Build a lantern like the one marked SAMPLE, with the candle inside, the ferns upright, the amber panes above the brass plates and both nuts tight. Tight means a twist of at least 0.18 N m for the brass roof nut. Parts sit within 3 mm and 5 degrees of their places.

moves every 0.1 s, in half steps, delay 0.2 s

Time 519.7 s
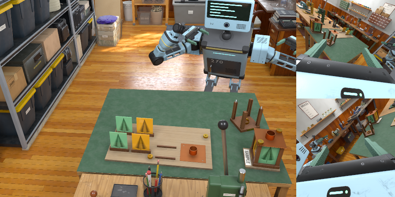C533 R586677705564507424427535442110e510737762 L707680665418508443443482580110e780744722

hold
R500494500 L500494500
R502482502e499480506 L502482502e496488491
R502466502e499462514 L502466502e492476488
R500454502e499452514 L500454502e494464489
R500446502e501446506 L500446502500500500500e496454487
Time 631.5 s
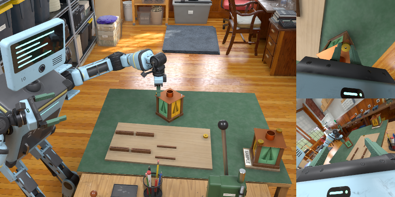C533 R412653476582506557551535422110e341711407 L510722602500600500520500598024e448688644

hold
L498502502500504500500
hold
hold
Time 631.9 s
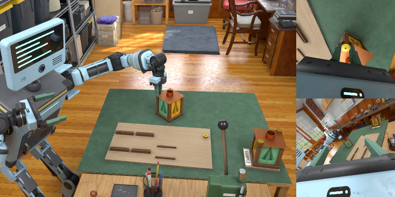C533 R412653476582506557552535422110e341711407 L509722602500600500554500584024e448688644

L500500500500500500500
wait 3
L500500500500500500510
L500500500500500500509
hold
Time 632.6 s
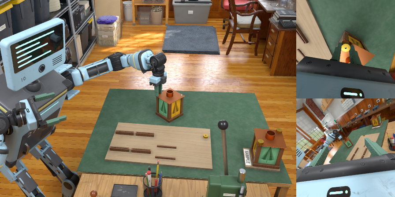C533 R412653477582506557552535422110e341712407 L509722602500600500555500584029e448688644

hold
L500500500500496500500
L498500502500462500500
L497500504500422502500
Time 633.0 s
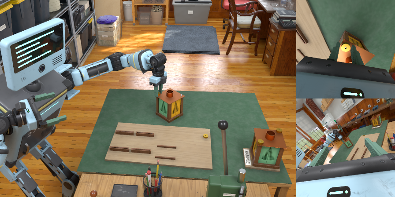C533 R412653477582506557552535422110e341711407 L509722602500600500554500584033e448688644

L497500504500398502500
L500500500500394500500
L500500500500394500500
L500500500500394500500e500496502
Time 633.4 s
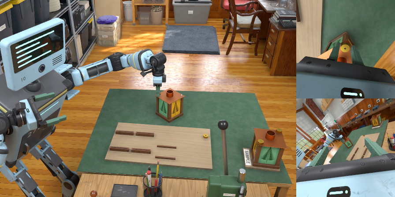C533 R412653477582506557552535422110e341711407 L509722603500600500488500599033e448689644

L500500500500394500500
L500500500498394500500
L500500500498394500500
L500500500500392500500
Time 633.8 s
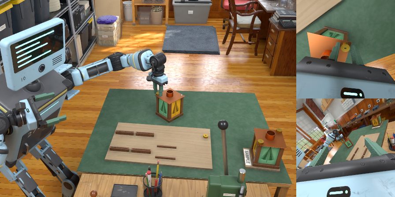C533 R412653477582506557552535422110e341711407 L509722603500600500420500561033e448688644

L500500500500392500500
L500500500500394500500e500496502
L500500500500394500500
L500500500498394500500
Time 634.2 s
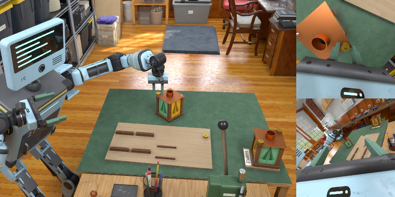C533 R412653477582506557552535422110e341711407 L509722603500600500401500485033e448688644

L500500500498394500500
L500500500500394500500
L500500500500394500500e500496500
L500500500500394500500
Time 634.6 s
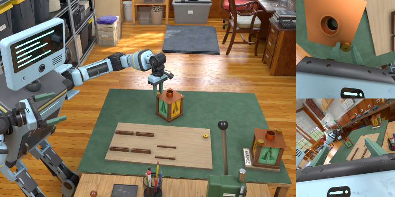C533 R412653477582506557552535422110e341711407 L509722603500600500443500418033e448689644

L500500500500392500500
L500502500500394500500
L500500500498394500500
Re500500498 L500500500498392500500e498494502
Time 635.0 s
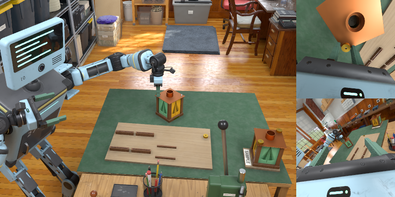C533 R412653477582506557552535422110e341711407 L509722603500600500519500402033e448689644

L500500500500394500500
L500498500500394500500
L500498500500394500500
L500500500500392502500
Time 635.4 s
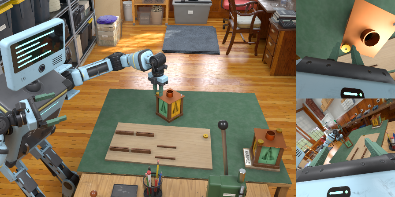C533 R412653477582506557552535422110e341711407 L509722603500600500584500445033e448688644

L500500500498392500500
L500500500498396500500e499496504
L500500500500426500500
L500500500500464500500
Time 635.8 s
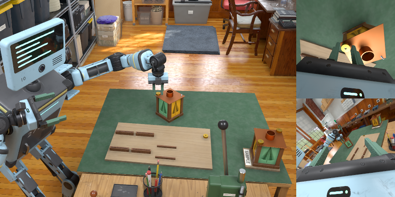C533 R412653477582506557552535422110e341711407 L509722603500600500597500523033e448688644

L500502500500484500500
L500500500500488500500
L500500500500488500500
L500500500500490500500
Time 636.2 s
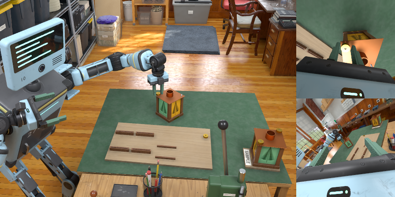C533 R412653477582506557552535422110e341711407 L509722603500600500591500541033e448688644

L500500500500490500500
L500500500500488500500
L500500500500488500500
L500500500500488500500
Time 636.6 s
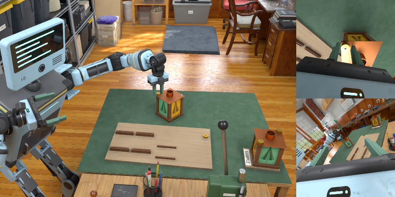C533 R412653477582506557552535422110e341711407 L509722603500600500587500549033e448688644

L500500500500488500500
L500500500500490500500
L500500500500490500500
L500500500500488500500
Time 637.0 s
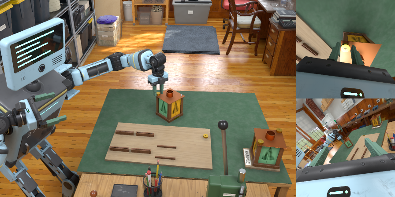C533 R412653477582506557552535422110e341711407 L509722603500600500582500557033e448688644

L500500500500488500500
Re502500500 L501500496500490500500e498480500
L499500494500492500500e494458501
L500498500500488500500e487444504
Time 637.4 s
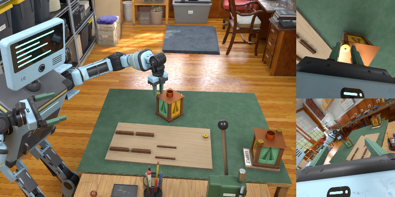C533 R412653477582506557552535422110e341711407 L509722602500600500577500563033e448687644

L499498506500488500500e489452502
hold
hold
L502502500500500500467
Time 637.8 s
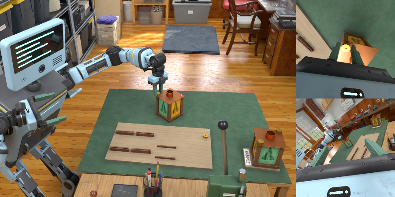C533 R412653477582506557552535422110e341711407 L509722603500600500573500568033e446678645

hold
hold
hold
hold
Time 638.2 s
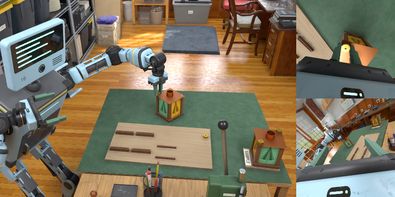C533 R412653477582506557552535422110e341711407 L509722603500600500573500568025e446678645

hold
L500500500500546500500
L500500500500590500500
L500500500500604500500
L500500500500606500500
L500500500502606500500e500496498
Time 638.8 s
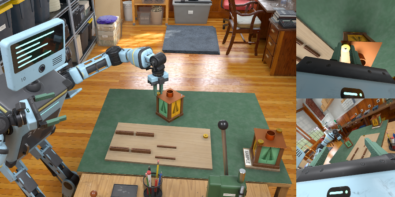C533 R412653477582506557552535422110e341711407 L509722603500600500595500532025e446679645

L498500500502606500500
L498500500500608500500
L498500500500606500500
L498500502502606500500
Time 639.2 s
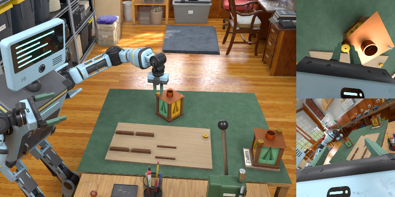C533 R412653477582506557552535422110e341711407 L509722603500600500589500454025e446679645

L498500502502602500500
L498500502500578500500e500500502
L498500502500550500500
L498500502502538500500
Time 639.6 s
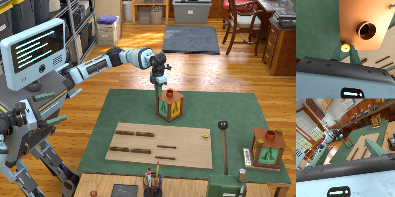C533 R412653477582506557552535422110e341711407 L509722603500600500532500405025e446680645

L498500502502534500500
L498500502502534500500
L498500502502540500500
L498500502502564500500
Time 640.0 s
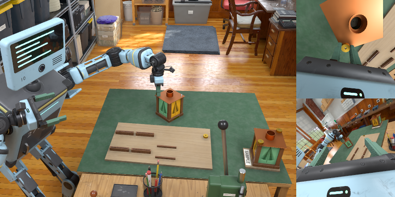C533 R412653477582506557552535422110e341711407 L509722603500600500503500400025e446680645

L500500502502590500500e500496498
L500500502502604500500
L500500502502608500500
L500500502502606500500
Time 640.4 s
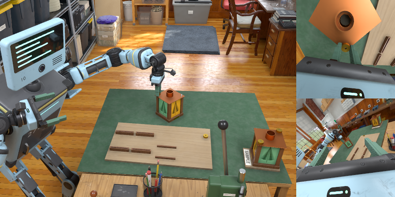C533 R412653476582506557552535422110e341711407 L509722603500600499450500413025e446680645

L500500502502606500500
L500500502502606498500e500496500
L500500502502606498500
L500500502500608500500
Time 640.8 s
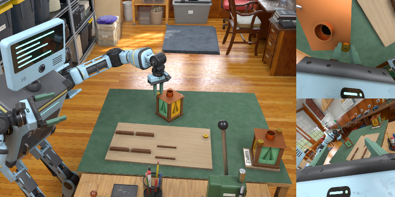C533 R412653476582506557552535422110e341711407 L509722603500600500403500475025e446681645

L500500500500606500500
L502500500500606500500
L502500500500606500500e500496498
L502500500500606498500
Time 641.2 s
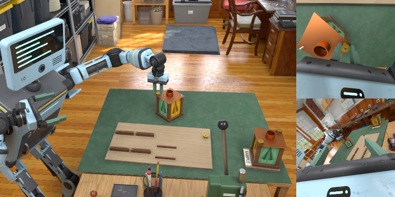C533 R412653477582506557552535422110e341711407 L509722603500600500415500553025e447682645

L502500500500606498500
L500500500502608500500
L500500498502606500500
L502500498500594500500
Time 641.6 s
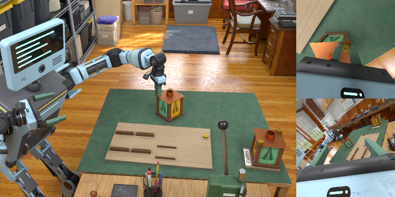C533 R412653477582506557552535422110e341711407 L509722603500600500479500598025e447682645

L502500498500582498500e500496500
L500502498500568498500e502504500
L500502498500538500500
hold
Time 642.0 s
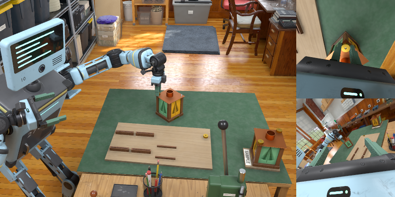C533 R412653477582506557552535422110e341711407 L509722603500600500545500589025e447683645

hold
L500500498500500500510
L500500498500500500508
L500500500500498500500
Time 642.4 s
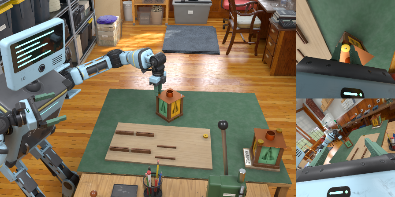C533 R412653477582506557552535422110e341711407 L509722603500600500554500584026e447683645

L500500500500468500500
L500500500500424500500
L500500500500400500500
L500500500500394500500
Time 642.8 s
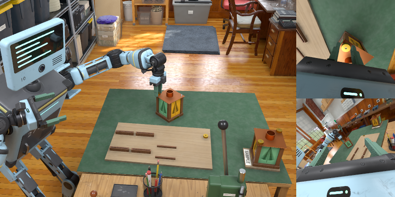C533 R412653477582506557552535422110e341711407 L509722603500600500539500592033e447683645

L500500500500394500500
L500500500500394500500e498498502
L500502500498394500500
L500500500498394500500
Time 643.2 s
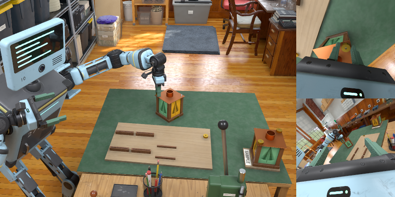C533 R412653477582506557552535422110e341711407 L509722603500600500461500592033e447683645

L500502500500394500500e498494500
L500500500500394500500
L500498500500394500500
L500498500498392500500
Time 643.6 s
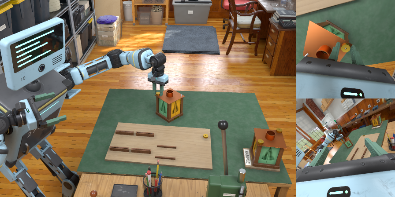C533 R412653477582506557551535422110e341712407 L509723603500600500407500536033e447683645

L500500500498392500500
L500500500500394500500
L500500500500394500500e500490498
L500500500500394500500
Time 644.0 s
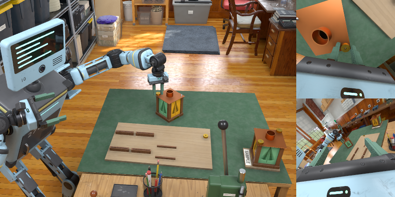C533 R412653477582506557552535422110e341711407 L509722603500600500410500457033e447683645

L500500500500394500500
L500502500500394500500
L500500500500394500500
L500500500500392500500
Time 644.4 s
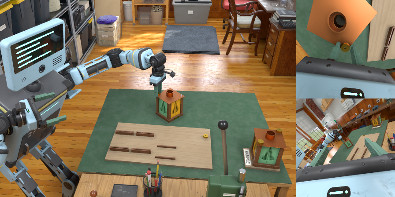C533 R412653477582506557552535422110e341711407 L509722603500600500468500405033e447682645

L500500500498392500500e498492502
L500500500498394500500
L500498500500394500500
L500500500500394500500
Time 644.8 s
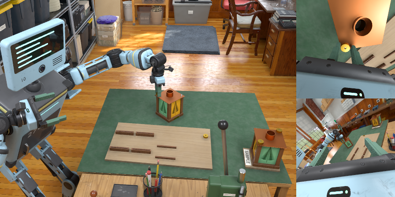C533 R412653477582506557552535422110e341711407 L509722603500600500546500411033e446681645

L500500500500392500500
L500500500500392500500
L500500500500394500500
L500500500500396500500e498490500
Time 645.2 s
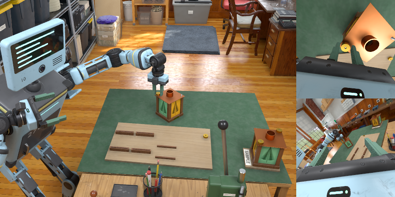C533 R412653477582506557552535422110e341711407 L509722603500600500596500472033e447682645

L500500500500414500500
L500500500498442500500
L500502500498458500500
L500500500500462500500
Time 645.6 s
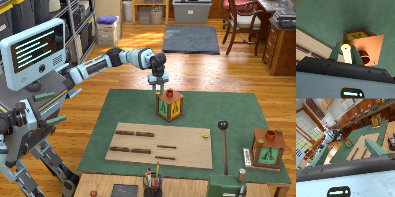C533 R412653477582506557552535422110e341711407 L509722603500600500592500539033e446681645

L500498500500464500500
L500498500500466500500e496480499
L500500500500478500500
hold
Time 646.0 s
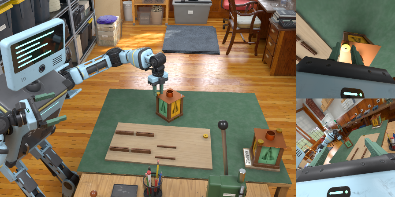C533 R412653477582506557552535422110e341711407 L509722603500600500577500564033e446679645

hold
L500500500500502500467
hold
hold
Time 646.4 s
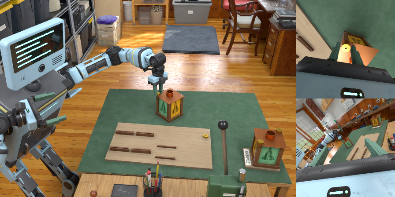C533 R412653477582506557552535422110e341711407 L509722603500600500573500569033e446678645

L500500500
hold
hold
L500500500500544500500e498494500
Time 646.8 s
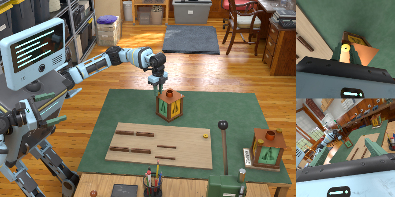C533 R412653477582506557552535422110e341711407 L509722603500600500573500568025e446678645

L500500500500588500500
L500500500500606500500
L500500500502606500500
L500500500502606500500
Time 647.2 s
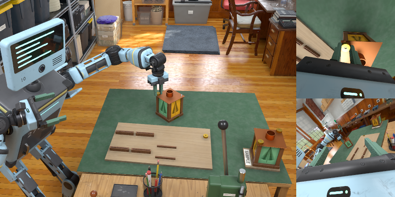C533 R412653477582506557552535422110e341711407 L509722603500600500595500532025e446678645

L500500500500606500500e500498500
L502500500500606500500
L502500500502606500500
L502500500502606500500
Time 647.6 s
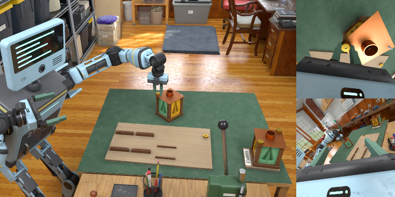C533 R412653477582506557552535422110e341711407 L509722603500600500589500454025e446679645

L502500500500600500500
L502500500500576500500
L502500500500550500500
L502500500500538500500e498492500
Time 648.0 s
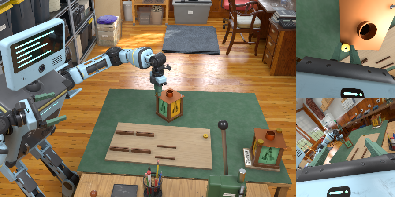C533 R412653477582506557552535422110e341711407 L509722603500600500533500405024e446680645

L502500500500536498500
L502500500500536498500
L502500498500540500500
L502500498500564500500
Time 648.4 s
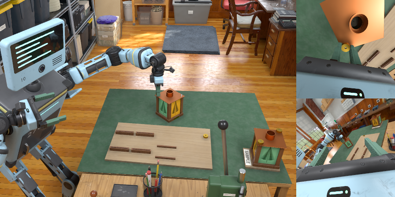C533 R412653477582506557552535422110e341711407 L509722603500600500503500400024e446679645

L502500498500590500500
L502500500500604500500
L502500500500606498500
L502500498500606498500e500498500
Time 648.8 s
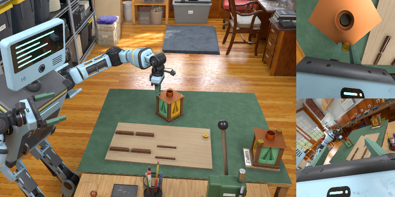C533 R412653477582506557552535422110e341711407 L509722603500600500450500413024e446680645

L502500498500606498500
L502500498502606498500
L502500498502606500500
L500500498500608500500
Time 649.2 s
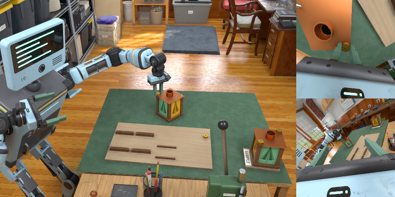C533 R412653477582506557552535422110e341711407 L509722603500600500403500475024e446681645

L500500500500606500500e498496502
L500500500500608500500
L500500500500608500500
L500500500500608500500
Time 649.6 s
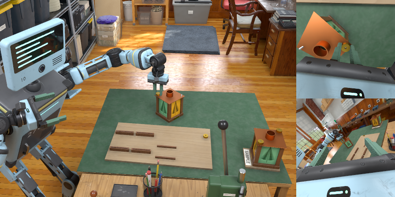C533 R412653477582506557552535422110e341711407 L509722603500600500415500552024e446681645

L500500500500606500500
L500500500502606500500e500496498
L500500500502606500500
L500500502500606500500
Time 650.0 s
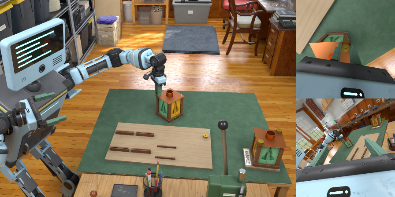C533 R412653477582506557552535422110e341711407 L509722603500600500479500598024e447681645

L500500502500600500500
L500500502500562500500
L500500500500522500500
hold
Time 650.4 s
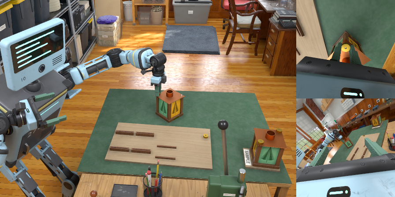C533 R412653477582506557552535422110e341711407 L509722603500600500551501586024e447682645

hold
L500500502500500500510
L500500502500500500509
L500500500
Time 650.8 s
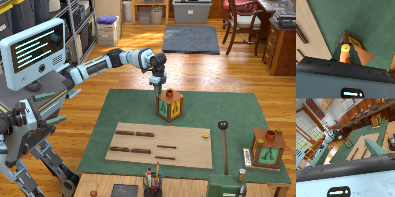C533 R412653477582506557552535422110e341711407 L509722603500600500554501584025e447682645

hold
L500500498500492500500
L500500500500454500500
L500500502500416500500
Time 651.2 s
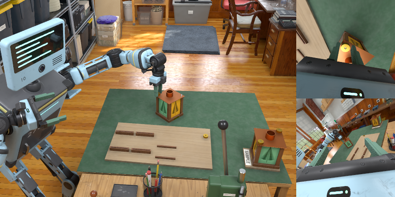C533 R412653477582506557552535422110e341711407 L509722603500600500553500585033e447682645

L500500502500398500500
L500500500500394500500
L500500498500394500500
L500500498500394500500
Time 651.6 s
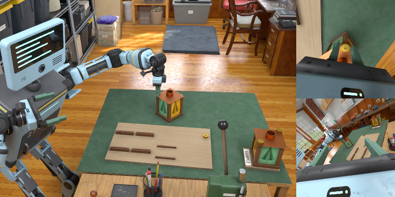C533 R412653477582506557552535422110e341711407 L509722603500600500494500600033e447682645

L500500500498394500500e498492502
L500500500498394500500
L500498502500392500500
L500500500500394500500
